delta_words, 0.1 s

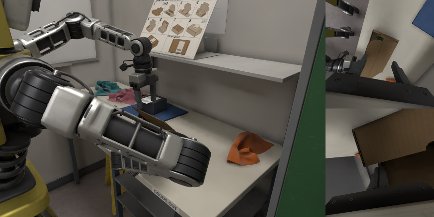R 30 454 717, 74 22 63, -63 -6 77, 2. L -62 320 832, 7 100 2, 62 -6 79, 70. Base. Camera 550, 0 39 92, 100 0 0

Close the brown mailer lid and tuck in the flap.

R down 1 tipaway 0 close 2 L right 38 down 8 near 27 tipnear 1 cw 8 tipleft 3 B500500500
